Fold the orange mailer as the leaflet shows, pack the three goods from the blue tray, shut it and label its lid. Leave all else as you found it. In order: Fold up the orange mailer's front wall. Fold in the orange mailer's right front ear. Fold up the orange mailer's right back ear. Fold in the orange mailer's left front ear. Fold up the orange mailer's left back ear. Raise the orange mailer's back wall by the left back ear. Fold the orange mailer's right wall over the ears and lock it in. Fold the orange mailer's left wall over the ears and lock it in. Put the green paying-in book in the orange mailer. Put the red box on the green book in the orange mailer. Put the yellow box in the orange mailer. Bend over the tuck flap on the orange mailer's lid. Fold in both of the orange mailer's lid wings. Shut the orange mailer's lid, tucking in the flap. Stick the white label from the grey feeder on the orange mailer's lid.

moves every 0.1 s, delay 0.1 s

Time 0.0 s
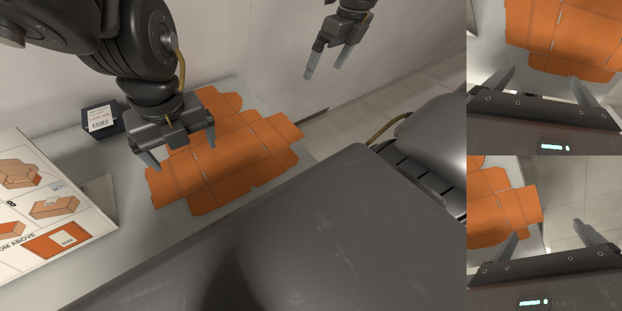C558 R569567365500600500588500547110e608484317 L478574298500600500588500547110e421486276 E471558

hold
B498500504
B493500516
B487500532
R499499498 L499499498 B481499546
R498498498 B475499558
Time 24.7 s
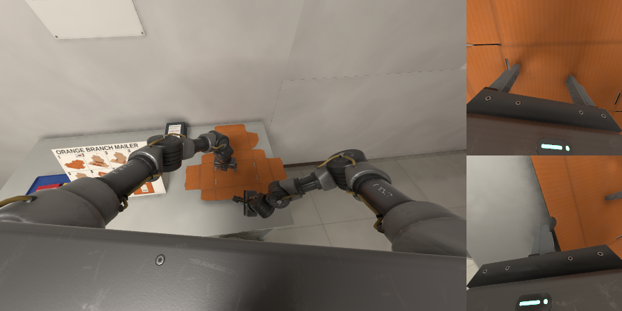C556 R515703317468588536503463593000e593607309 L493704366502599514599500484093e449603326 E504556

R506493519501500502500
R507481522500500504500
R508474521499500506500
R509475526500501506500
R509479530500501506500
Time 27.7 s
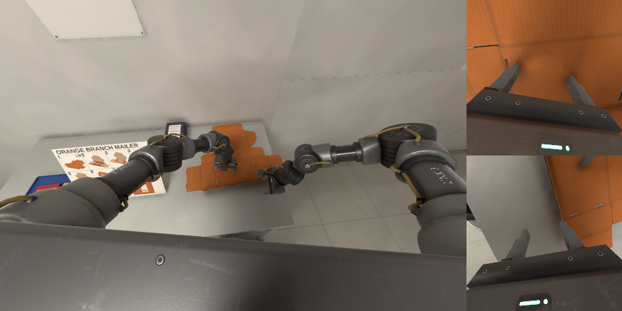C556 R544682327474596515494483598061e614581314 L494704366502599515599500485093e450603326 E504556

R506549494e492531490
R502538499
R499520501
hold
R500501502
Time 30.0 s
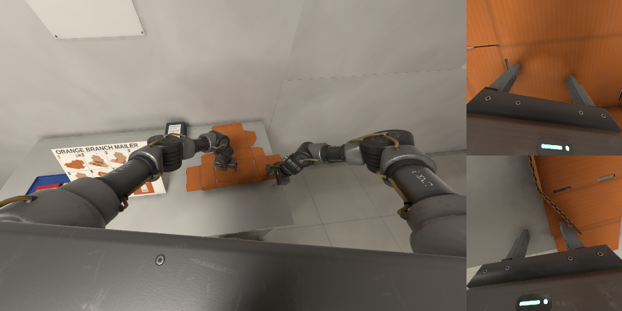C556 R556700347477597509487487598061e608588315 L494704366502599515599500485093e449603326 E504556

R475491507497499499500
R474491503497499500500
R475492500497499500500
R476494500498500500491
R476497501e481498507
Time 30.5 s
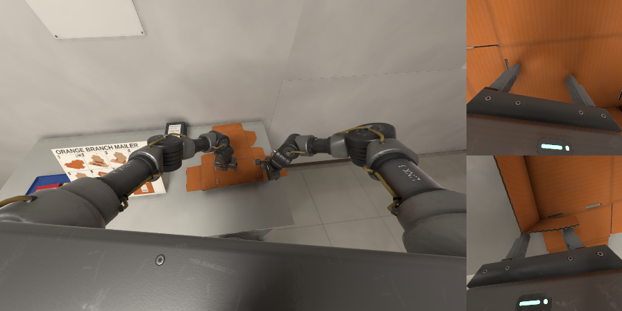C556 R544696349478597504485492599061e598587320 L494704366502599515599500485093e450603326 E504556

R476500502499500500479
R474501502
R474501500499500501485
R482501500500500500500
R483501500501500501490
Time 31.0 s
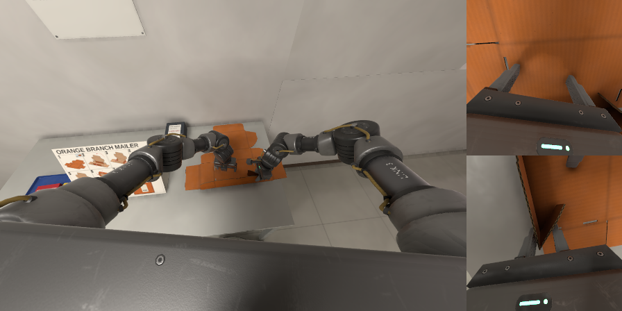C556 R534695349479598503485494599029e590587323 L494704366502599514599500484093e450603326 E504556

R486502498501500501490
R487502498500500501490
R492501497500500501494
R494501498501500501493
R497501500501500501493
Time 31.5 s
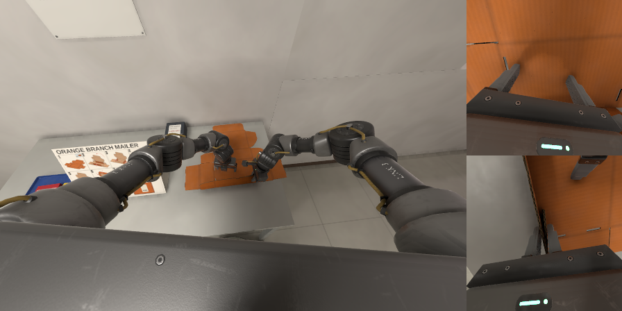C556 R529695346479598503485494599013e587588323 L494704366502599514599500484093e450603326 E504556

R499502502500500501493
R499501505500500501495
R499501505501500500495
R499501505501500500495
hold
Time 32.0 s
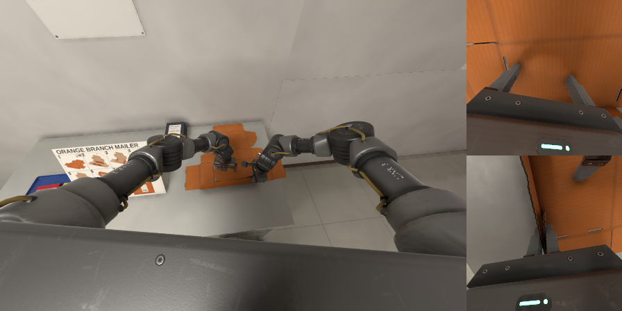C556 R529695345479598503486494599009e587588323 L493704366502599514599500485093e449603326 E504556

hold
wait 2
L500496498
R499501504 L499484496
R500501496 L500483490500499500500e482492506
R500501486 L499491479500498500500e483498502
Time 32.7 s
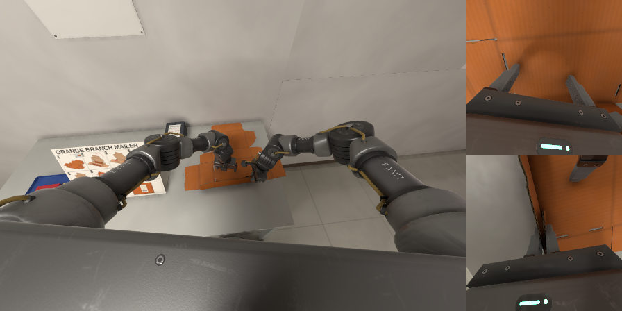C556 R529695345478598503486494599009e587588321 L493701364502599514599500484094e447602326 E504556

R500501476500499500500 L500497471500498500500
R500501470 L500499470500498500500
R500501468 L500500471500498500500
R500501468e510503496 L500501471499498500500
R499501468e508503496 L500501472499498500500
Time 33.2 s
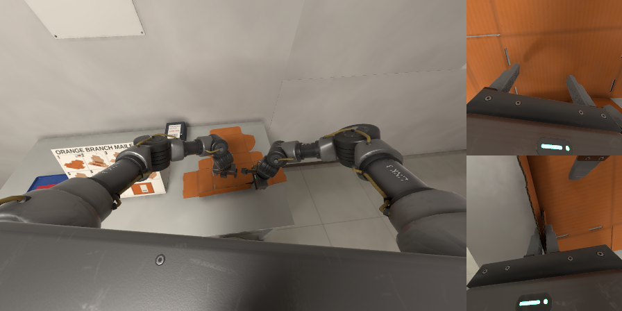C556 R529695335479598504485493599009e591589320 L493699352502599514599500488094e439604325 E504556

R499501469e508505495 L500502473500498500500
R500501474e506505496 L500506482
R500501481e504504497 L500512492
R500501490e502502498 L500515499
R499501496e501501499 L500514501
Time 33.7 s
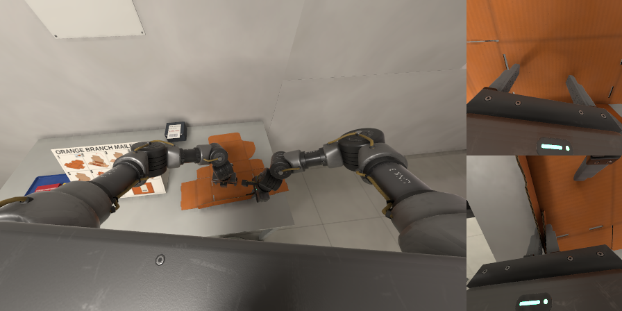C556 R528695321479598504485493599009e595591318 L493701341501599514600500490094e436608323 E504556

L500512501
L500510500
L500511500
hold
hold
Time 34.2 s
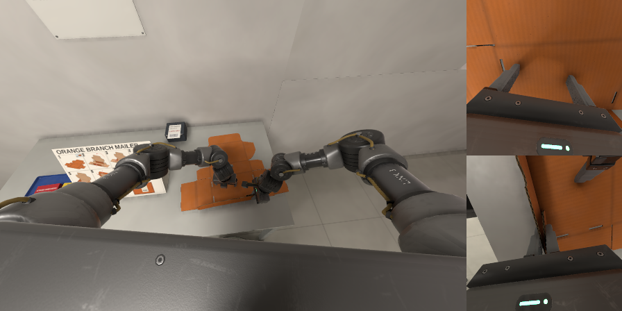C556 R528695321479598505485492599009e595592319 L493704342501599514600500490094e437609322 E504556

R499501500498500500513
hold
hold
hold
R500492504500500500516
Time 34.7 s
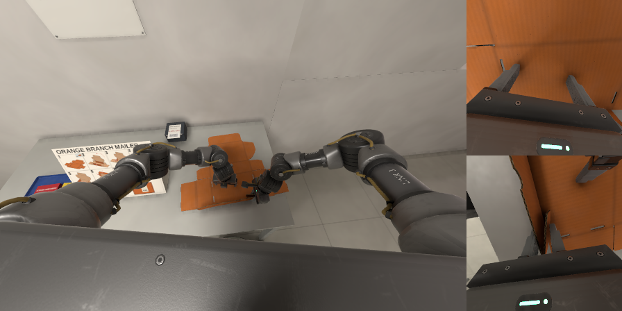C556 R528695320479598504485493599022e595592319 L493704342501599514600500490094e437609322 E504556

R499477506
R503466513
R510461524e512466510
R517469536499507501500e516469506
R522484545499517502500
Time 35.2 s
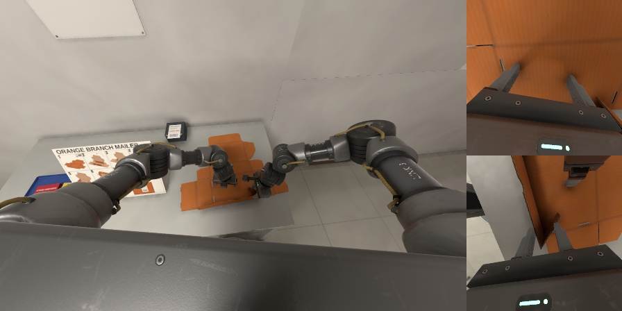C556 R530683325479598504485492599038e598583321 L493704342502599514600500490094e437609323 E504556

R523497547499525502500
R522501545499530502500
R521501541499532502462
R520501539499532502500
R520501540499532502500e502501499
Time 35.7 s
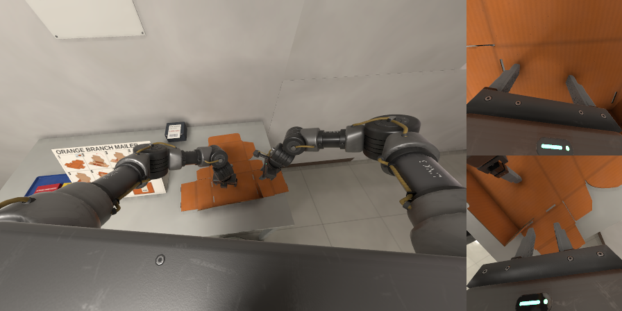C556 R540679346479597512528494596038e605580320 L493704342501599514600500490094e437609322 E504556

R521501541499532502500
R521501541500532501500
R521502540500532501500
R518507536499531502500
R516517531499531502500
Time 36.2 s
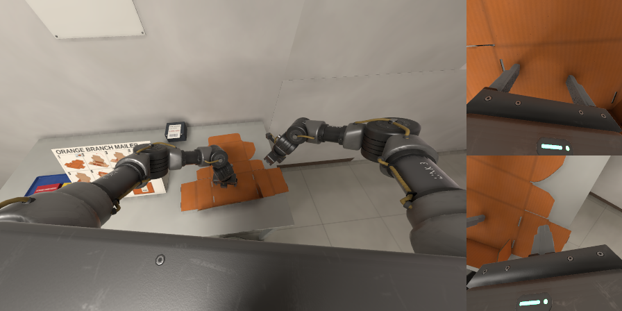C556 R551679366486597521576497565000e604581319 L493704342501599514600500490094e437609322 E504556

R512529522499531502500
R506540511500530501500e476528496
R503543504500524501500
R500540501500512500500
R500529501
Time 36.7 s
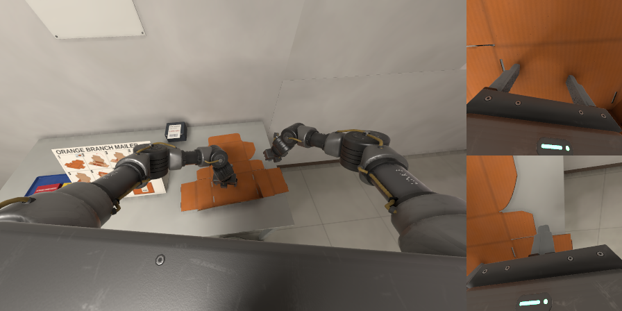C556 R556694374495597525598500519000e594593318 L493704342501599514600500490094e437609322 E504556

R500515501
hold
hold
hold
hold
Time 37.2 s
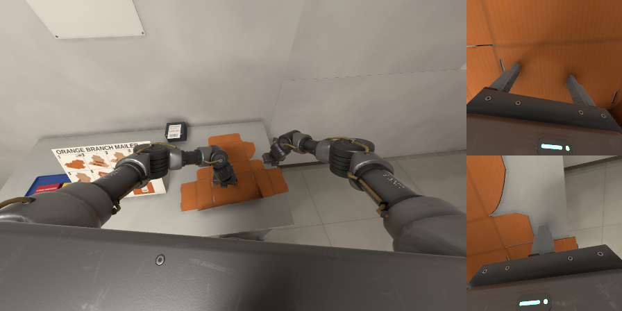C556 R556701374496597525599500516000e590598317 L493704342501599514600500490094e437609322 E504556

hold
R500502502
hold
hold
R501502502
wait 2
R493507504500499500500
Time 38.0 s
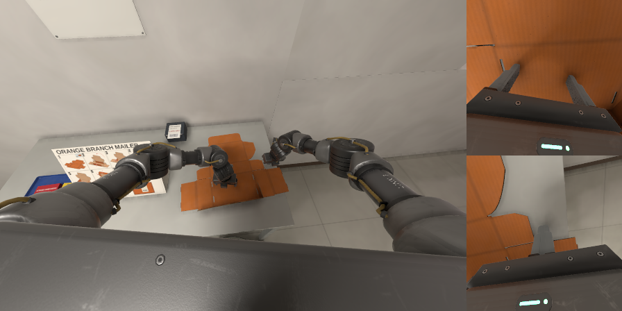C556 R557701375496597525599500517000e590598317 L493704342501599514600500490094e437609322 E504556

R486512506500498500500
R486512505
R490508503
R493505500
R492503499
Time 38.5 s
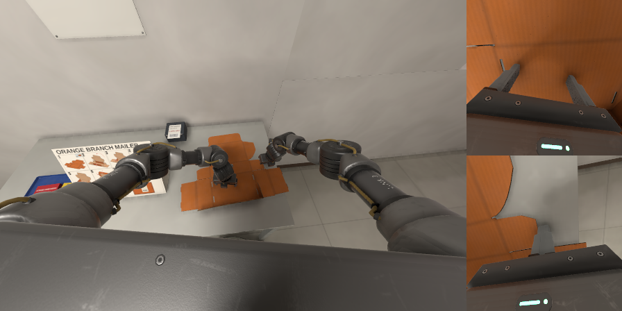C556 R552705376496597526598500518000e583601317 L494704342501599514600500490094e438609322 E504556

hold
hold
R494500500499500502500
R494496500499500504500
R493490500498499507500
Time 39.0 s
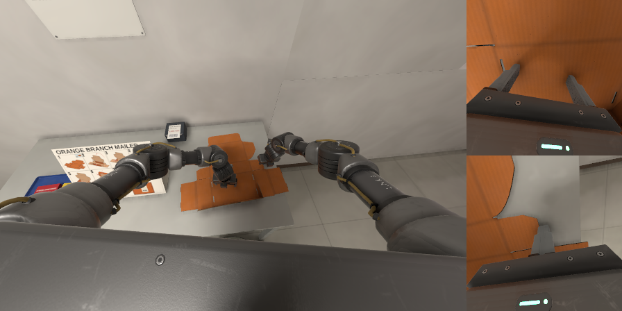C556 R551705376496597526598499518000e582601317 L493704342501599514600500490094e437609322 E504556

R491485500498499511500
R489483499497499513500
R487483499497499514500
R485485498497499514500e517493499
R485488498497500514500
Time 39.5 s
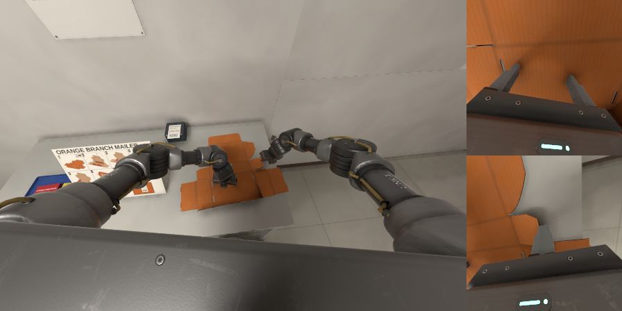C556 R549697375481595523597515518000e591598317 L493704342501599514600500490094e436609322 E504556

R498499501498500511500
R512512503498499508500
R517526504499500506500
R511533503499500506500
R500524500
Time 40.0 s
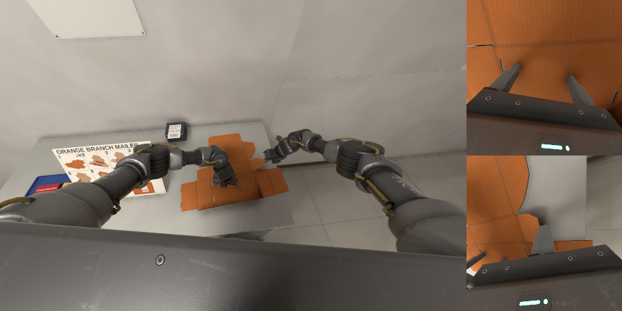C556 R551699375465592520593531517000e594599315 L493704342501599514600500490094e437609322 E504556

R492508500
R487491499
R487480499
R483474499
R478477498
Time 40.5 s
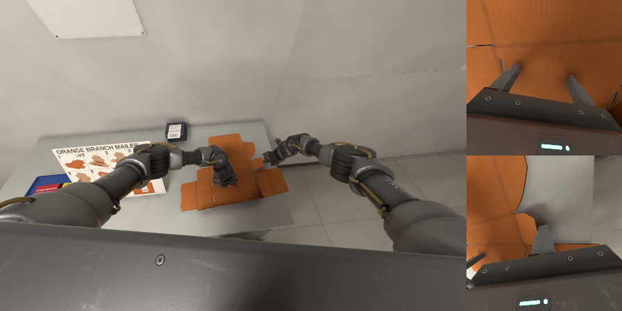C556 R548700374463591520592534517000e593601314 L493704342501599514600500490094e437609322 E504556

R473482497499500501500e502491505
R470487496499500502500
R467493495499500503500
R467497496499500504500
R468504496499500504500
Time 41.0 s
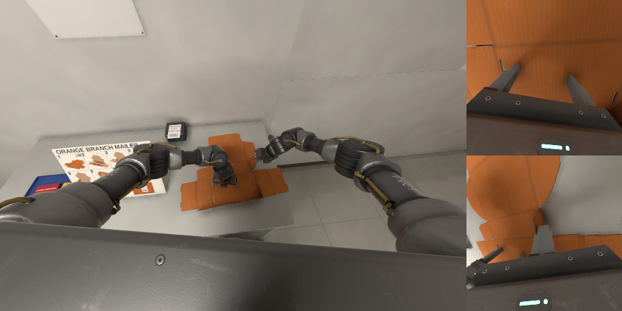C556 R534691372461590519592536517000e594598316 L493704342501599514600500490094e437609322 E504556

R469511496499500504500
R472518496499500503500
R477522497499500503500
R484522498
R491518499
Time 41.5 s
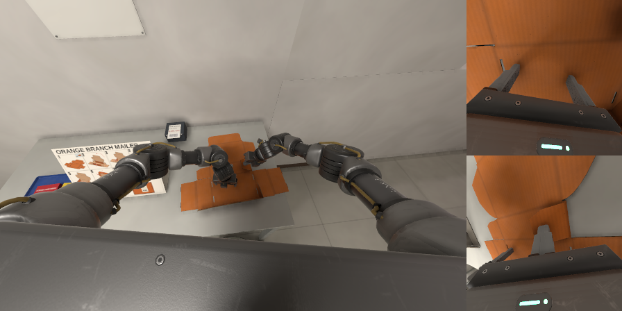C556 R519696369456588518589542516000e583604315 L493704342501599514600500490094e437609322 E504556

R496511500
hold
hold
hold
R501480502500498497500e513485508 L500485500
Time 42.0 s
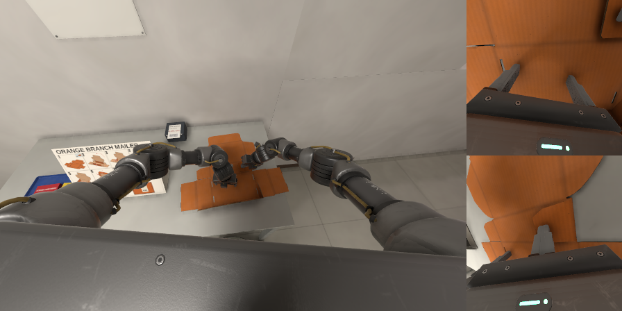C556 R517701369455587518589542516000e578606314 L493704342501599514600500490094e437609322 E504556

R502458501501496494540e524473514 L500460500500502500468
R502447494502494490540e525466515 L500443500502512500500
R502453481503492487540e517470513 L498446493503522501500e487469518
R500468464503491486540e511479508 L494460478504529502500e487469517
R500488452503490485540e504491503 L489477464504532502500e488473513
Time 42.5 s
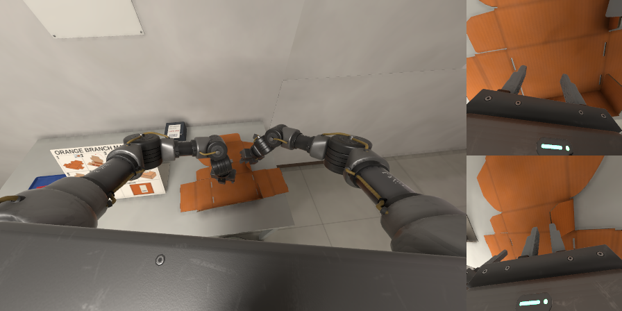C556 R517683365465592517592531524029e586595318 L493686340504599516597500475062e432600327 E504556

R500507449502490485540e494502500 L486491455503532502500e488483508
R501520456503491485536e485509499 L486498452503532502500e489494502
R501537471502492487500e476517496 L486501451503532502500
R501547488502493489500e473520493 L486500451503532502500
R501545497 L486500451504531502500
